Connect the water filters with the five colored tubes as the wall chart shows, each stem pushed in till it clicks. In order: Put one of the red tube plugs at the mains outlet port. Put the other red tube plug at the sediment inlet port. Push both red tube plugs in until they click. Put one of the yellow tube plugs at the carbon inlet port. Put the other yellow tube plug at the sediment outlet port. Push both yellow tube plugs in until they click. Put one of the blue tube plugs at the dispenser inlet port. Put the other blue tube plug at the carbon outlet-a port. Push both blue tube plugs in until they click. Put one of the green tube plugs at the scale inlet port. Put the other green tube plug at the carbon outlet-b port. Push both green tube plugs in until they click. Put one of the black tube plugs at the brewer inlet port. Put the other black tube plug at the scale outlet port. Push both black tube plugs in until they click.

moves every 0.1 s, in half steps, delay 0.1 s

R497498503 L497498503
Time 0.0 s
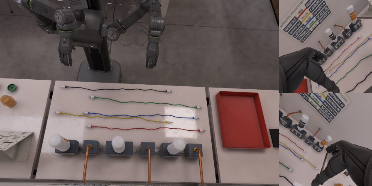C567 R424728392500600500492500400081t513490603i518589604m503590605r489590602l476588586e364702457 L526741402500600500508500600080t513510603i518411604m503410605r489410602l476412586e525726493

Lm500501500
Li498500500m500516499r500509501l500502501
Li497500500m500537488r500536496l502520506
Li496500500m501547468r502553473l505545497
Li497500500m502535463r502543457l506551473
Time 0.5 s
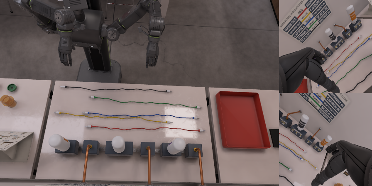C567 R424728392500600500492500400081t513490603i518589604m503590605r489590602l476588586e364702457 L526741402500600500508500600068t513510603i515411604m504449592r489448596l478435591e525726493

Lm501515474r502519463l503531461
Ll502510471
Lm500501495
Lm500500496r500500496l501500495
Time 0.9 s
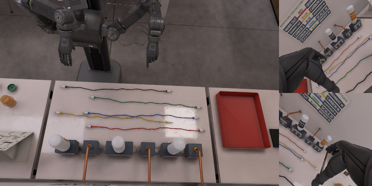C567 R424728392500600500492500400081t513490603i518589604m503590605r489590602l476588586e364702457 L526741402500600500508500600060t513511603i513412604m505464565r491467559l482468554e525726493

Rm500499500 Lr500499497l500499497
Ri498500500m500484499r500491501l500498501
Ri496500500m500463488r500464495l502480506 Lr500500499l500500499
Ri496500500m501453468r502447473l505455497
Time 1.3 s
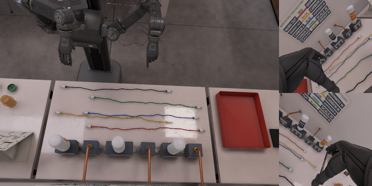C567 R424728392500600500492500400078t513490603i516589604m503571603r489575603l477582589e364702457 L526741402500600500508500600060t513511603i513412604m505463563r491466556l482467550e525726493

Ri497500500m502465463r502458456l506449473
Rm501485474l503469461
Rl502491469
Rm500499495l500500489
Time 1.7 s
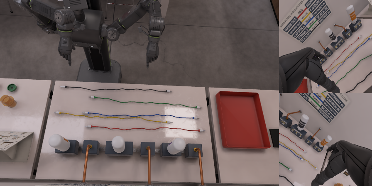C567 R424728392500600500492500400061t513489603i513589604m505537567r491534560l482533555e364702457 L526741402500600500508500600060t513511603i513412604m505463563r492466556l482467550e525726493

Rm500500496r500500496l501500496 Li500501500
Rt500506501i500495501 Lt500494501i500506501
Rt500511501i500489501 Lt500489501i500511501
Rt500512501i500488501l500500499 Lt500488501i500511500
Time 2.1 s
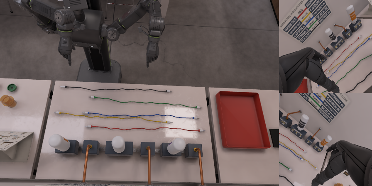C567 R424728392500600500492500400052t513495604i513583605m505537563r491534556l482533551e364702457 L526741402500600500508500600051t513505604i513419606m505463563r492466556l482467550e525726493

Rt500512500i500487500 Lt500487500
Rt500512500i500487500 Lt500488500i500508499
Rt500512500i500488500 Lt500488500i500511500
Rt500512500i500489500 Lt500488500i500512500
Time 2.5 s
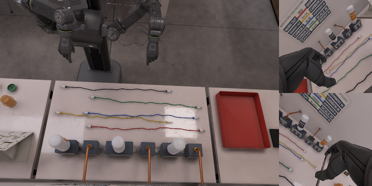C567 R424728392500600500492500400029t513510605i513566605m505537563r491533556l482533550e364702457 L526741402500600500508500600029t513490605i513432605m505463563r492466556l482467550e525726493

Rt500509500i500495500 Lt500501500i500502500
Rt500503500i500496500 Lt501489498i501511498m500500499r500500499l500500499
Rt501508499i501488498m500500499r500500499l500500499 Lt499500500i500503500m501500500r500499500l501500500
Rt500501500i500498500m501500500l501500500 Lt499497500i499503500r500499500l501500500
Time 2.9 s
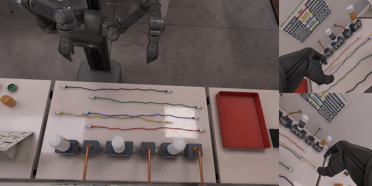C567 R424728392500600500492500400016t513519604i513558605m505536562r491533556l482533550e364702457 L526741402500600500508500600015t513481604i514442605m505464562r492466555l482467550e525726493

Rt500510498i500492498m500500499l500500499 Lt500493499i500506499
Rt499499500i499504501m500500501l500500501 Lt502477494i502522493m500500498r500500498l500500498
Lt500497500i500502500m499500500r500501500l499500500
Lt499507502i499491502l500500501
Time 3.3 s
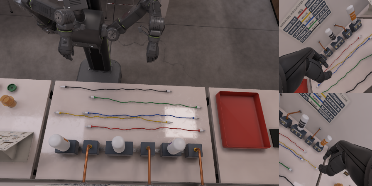C567 R424728392500600500492500400012t512522604i513557605m505536562r491533555l482533550e364702457 L526741402500600500508500600000t514468602i514455602m505464561r492466554l482467549e525726493

Lt499512503m500500501r500500501
hold
hold
hold
hold
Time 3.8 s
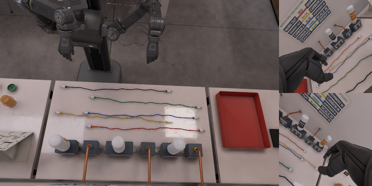C567 R424728392500600500492500400014t512520604i513558606m505536563r491533555l482533551e364702457 L526741402500600500508500600015t512480605i513441605m505464562r492466556l482467550e525726493

hold
R496498504 L497498503
L496496504
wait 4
R497498503 L497496503
R497490503e501490501 L497490503e500492500
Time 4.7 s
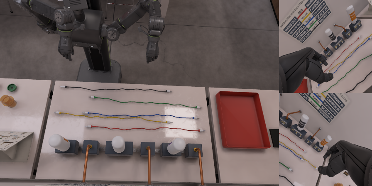C567 R424728393500600500492500400014t512520604i513558606m505536563r491533555l482533551e363702457 L525741402500600500508500600015t512480605i513441605m505464562r492466556l482467550e525725493

R497480503e501480501 L497480503e500482500
R499470504e501468501 L499470504e501470501
R499462504e500460500 L499460504e501462501
R497452503e501454499 L499450501e501454499
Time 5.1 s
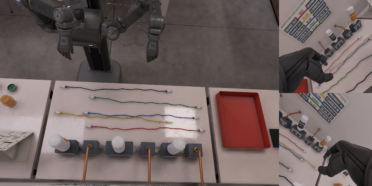C567 R424724393500600500492500400014t512520604i513558606m505536563r491533555l482533551e363697457 L525737402500600500508500600015t512480605i513441605m505464562r492466556l482467550e525721494

R497442503e503450497 L499440501e500448497
R497436503e504448499 L497436503e499446496
R497438503e504448499 L497438503e499446499
R497442503e503448500 L497442503e499448499
